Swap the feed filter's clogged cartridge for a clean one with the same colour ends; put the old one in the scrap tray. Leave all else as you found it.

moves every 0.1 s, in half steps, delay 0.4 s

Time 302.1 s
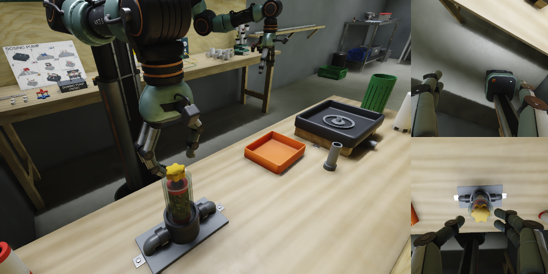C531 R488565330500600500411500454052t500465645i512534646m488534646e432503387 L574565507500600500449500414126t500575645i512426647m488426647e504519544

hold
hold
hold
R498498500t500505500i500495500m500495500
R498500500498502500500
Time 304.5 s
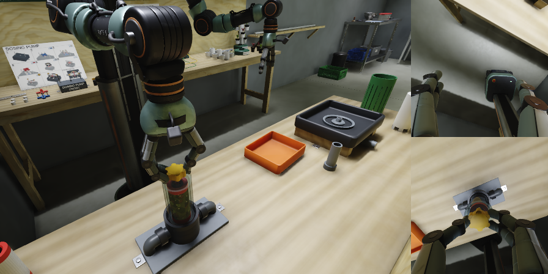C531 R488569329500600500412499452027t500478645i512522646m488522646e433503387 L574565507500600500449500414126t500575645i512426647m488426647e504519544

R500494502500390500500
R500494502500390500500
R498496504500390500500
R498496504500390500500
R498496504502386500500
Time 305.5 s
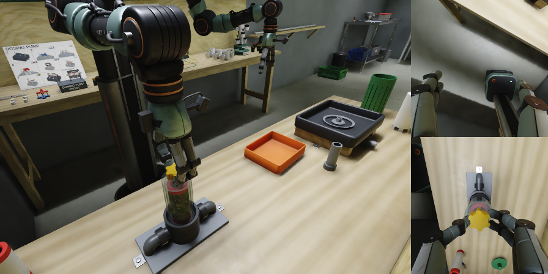C531 R488569329500600500572500430027t500478645i512522646m488522646e433503387 L574565507500600500449500414126t500575645i512426647m488426647e504519544

R498494504500388500500
R496496504500388500500
R496494504498388500500
R496494504498390500500
R496496504500390500500
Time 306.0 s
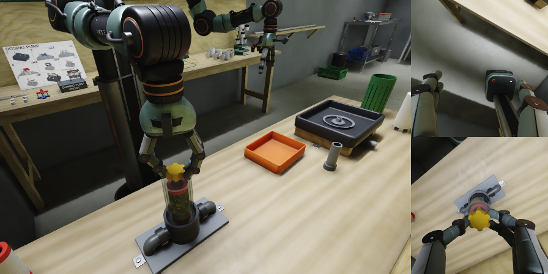C531 R488569329500600500598500522027t500478645i512522646m488522646e433503387 L574565507500600500449500414126t500575645i512426647m488426647e504519544

R496494504500390500500
R496494504498386500500
R496496502498388500500
R496494502498394500500
R496494502500432500500
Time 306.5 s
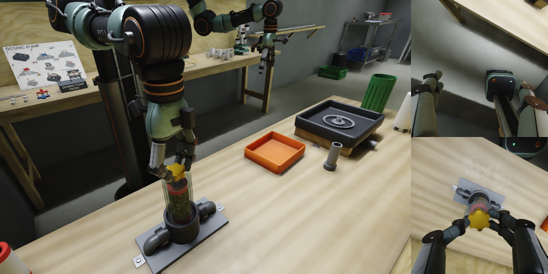C531 R488569329500600500537499593027t500478645i512522646m488522646e433503387 L574565507500600500449500414126t500575645i512426647m488426647e504519544

hold
hold
R496496502498500500500
hold
Rt500521491i500482494m500483494
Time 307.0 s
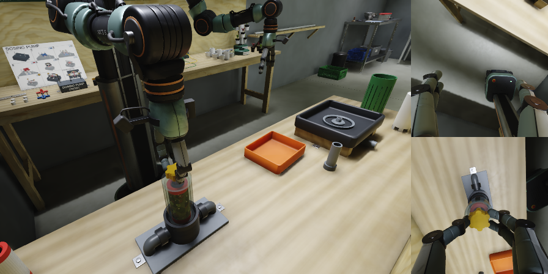C531 R488569329500600500451500587027t500478645i512522646m488521646e433503387 L574565507500600500449500414126t500575645i512426647m488426647e504519544

Rt500508498i500494499m500494499
Rt500499500i500501500m500501500
Rt500498500i500502500m500502500
Rt500497500i500503500m500503500
Rt500497500i500504500m500504500
Rt500493500i500507500m500507500
hold
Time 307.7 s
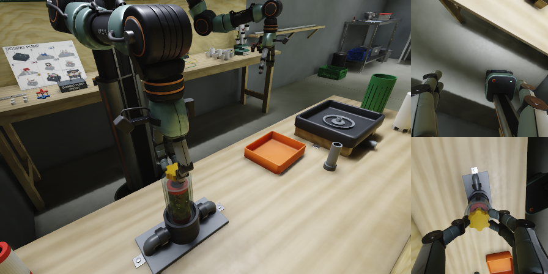C531 R488569329500600500449500586029t500477645i512523647m488522646e433503387 L574565507500600500449500414126t500575645i512426647m488426647e504519544

hold
hold
R500496502500508500500m500501500
R500496502500544500500
R498496502500586500500
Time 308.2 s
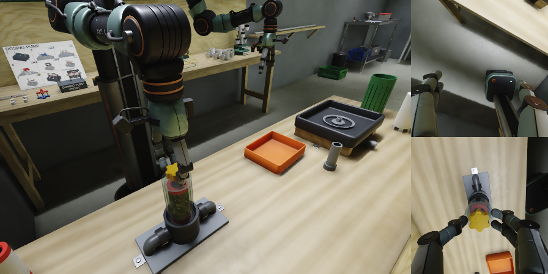C531 R488569329500600500449500586043t500469645i512529647m488529646e433503387 L574565507500600500449500414126t500575645i512426647m488426647e504519544

R498498502500608500500
R498498502500612500500
R498498502500614500500
R498498504500614500500
R498498502500616500500
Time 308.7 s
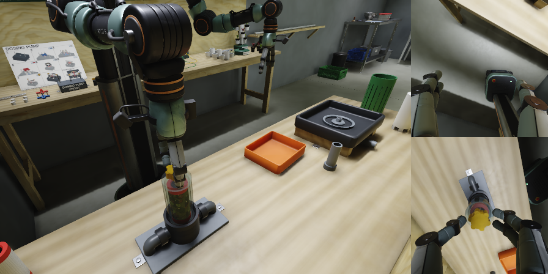C531 R488569329500600500487500599046t500468645i512531647m488531646e433503387 L574565507500600500449500414126t500575645i512426647m488426647e504519544

R498498502500612500500
R498496502500614500500
R496496502500614500500
R496498502500616500500
R498498502500614500500
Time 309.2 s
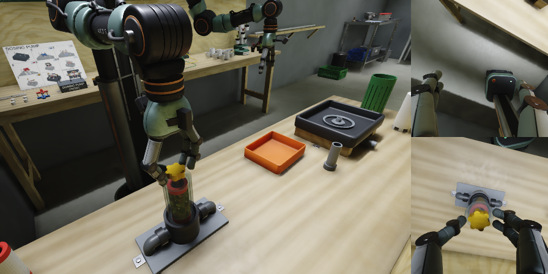C531 R488569329500600500569500572046t500468645i512531647m488531646e433503387 L574565507500600500449500414126t500575645i512426647m488426647e504519544

R498498502500614500500
R498496502498612500500
R498498502498616500500
R498498502500614500500
R498498502500616500500
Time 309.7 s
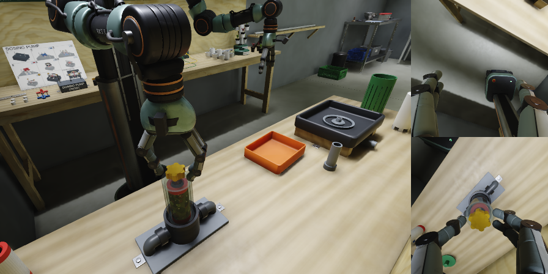C531 R488569329500600501598500479046t500468645i512531647m488531646e433503387 L574565507500600500449500414126t500575645i512426647m488426647e504519544

R498496502500614500500
R498496502500616500500
R498496502500612500500
R498498502500614500500
R498498502498612500500
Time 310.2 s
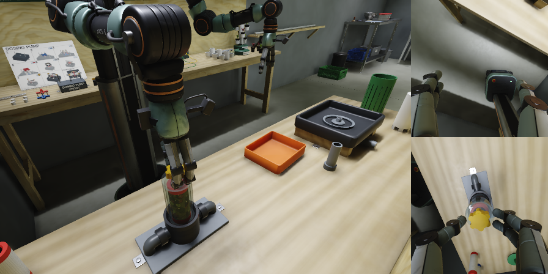C531 R488569329500600500525500403046t500468645i512531647m488531646e433503387 L574565507500600500449500414126t500575645i512426647m488426647e504519544

R498498502498612500500
R498496504500614500500
R498496504500614500500
R498498502500606500500
R498498502500570500500
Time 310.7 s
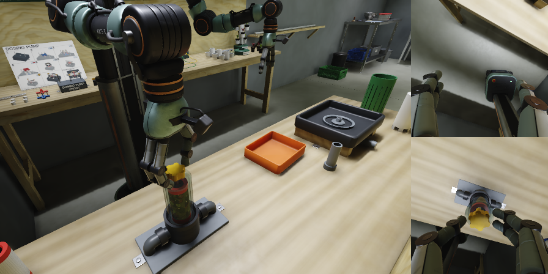C531 R488569329500600500432500427046t500468645i512531647m488531646e433503387 L574565507500600500449500414126t500575645i512426647m488426647e504519544

R500498502500528500500
hold
hold
Rt500504500i500496500m500496500
Ri500495500m500495500
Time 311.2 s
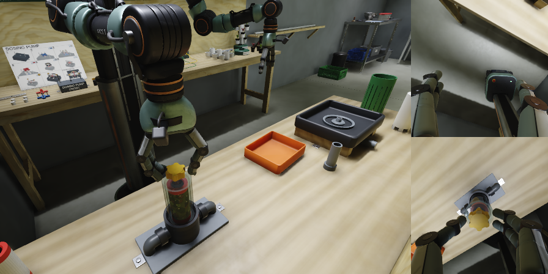C531 R488569329500600500400500499046t500468645i512531647m488531646e433503387 L574565507500600500449500414126t500575645i512426647m488426647e504519544

Rt500504500
Rt500504500i500495500m500495500
Rt500504500i500495500m500495500
Rt500504500i500495500m500495500
Rt500504500i500499500m500495500
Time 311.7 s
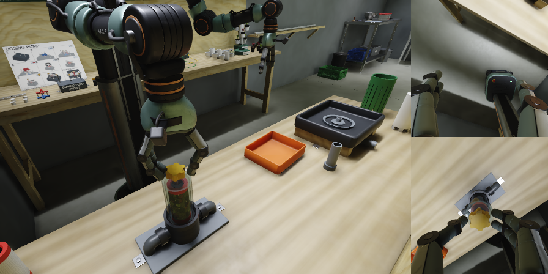C531 R488569329500600500400500500040t500471645i512528647m488528646e433503387 L574565507500600500449500414126t500575645i512426647m488426647e504519544

R498496502t500504500i500501500m500501500
Rt500503499i500496499m500497499
Rt500511496i500489497m500491497
Rt500518493i500483495m500484495
Rt500520492i500483494m500483494
R498496502498492498500t500520492i500483494m500483494
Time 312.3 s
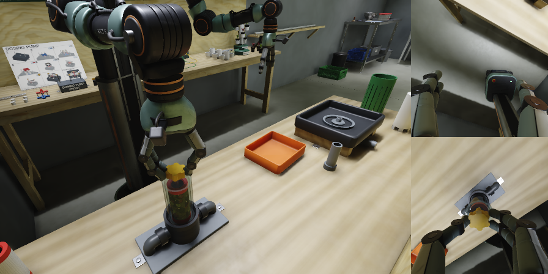C531 R488569329500600500400500499031t500476645i512524647m488524647e433503387 L574565507500600500449500414126t500575645i512426647m488426647e504519544

R498496502500456498500
R498496502500414500500m500484495
R500496502500392500500
R500496502500386500500
R500496502500386498500
R500496502500386498500
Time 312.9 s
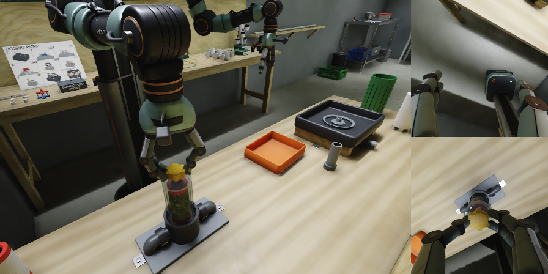C531 R488569329500600500402500480027t500477645i512522646m488521646e433503387 L574565507500600500449500414126t500575645i512426647m488426647e504519544

R498496502500384500500
R500496504500384500500
R500496504500386500500
R498496504500386500500
R498496504500386500500
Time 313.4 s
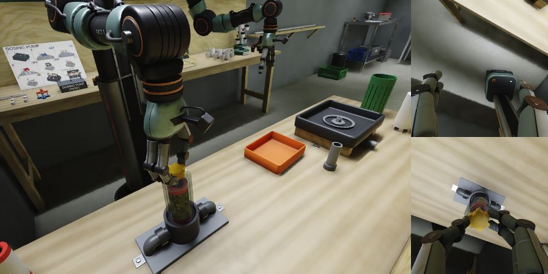C531 R488569329500600500465500406027t500477645i512522646m488522646e433503387 L574565507500600500449500414126t500575645i512426647m488426647e504519544

R498496504500386500500
R498496504500388500500
R498496504500386500500
R498496504502386500500
R498496504502386500500
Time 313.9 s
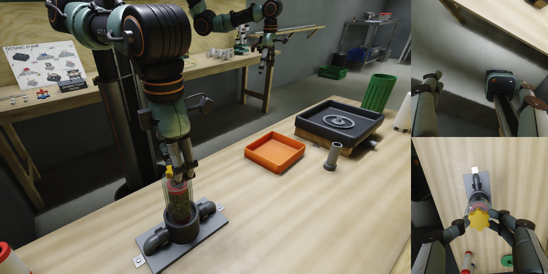C531 R488569329500600500568500427027t500477645i512522646m488522646e433503387 L574565507500600500449500414126t500575645i512426647m488426647e504519544

R496496504500386500500
R496496504498386500500
R496496504500386500500
R496496504500384500500
R496496504500386500500
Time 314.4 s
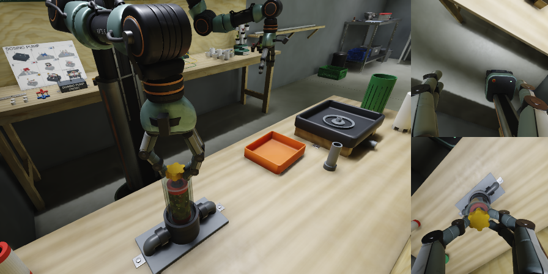C531 R488569329500600501600500509027t500477645i512522646m488522646e433502387 L574565507500600500449500414126t500575645i512426647m488426647e504519544

R496496502498386500500
R496496502498384500500
R496496502500386500500
R496496502500386502500
R496496502500394500500
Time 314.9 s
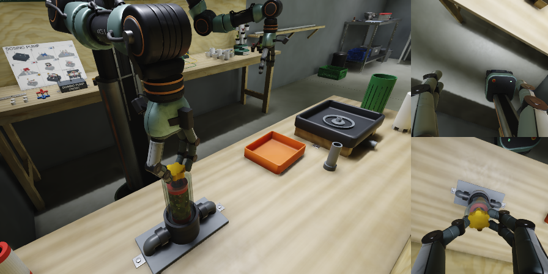C531 R488569329500600500546499589027t500477645i512522646m488522646e433503387 L574565507500600500449500414126t500575645i512426647m488426647e504519544

R496496502498432500500
R496496502498472500500
R498496502500494500500
hold
hold
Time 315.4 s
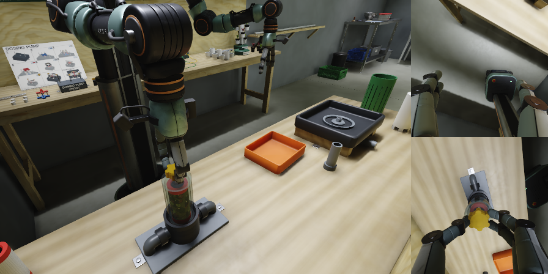C531 R488569329500600500453500588027t500477645i512522646m488521646e433503387 L574565507500600500449500414126t500575645i512426647m488426647e504519544

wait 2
Rt500510497i500492498m500492498
Rt500499500i500499500m500499500
Rt500498500i500501500m500501500
Rt500498500i500503500m500503500
Rt500497500i500504500m500504500
Rt500493500i500507500m500508500
hold
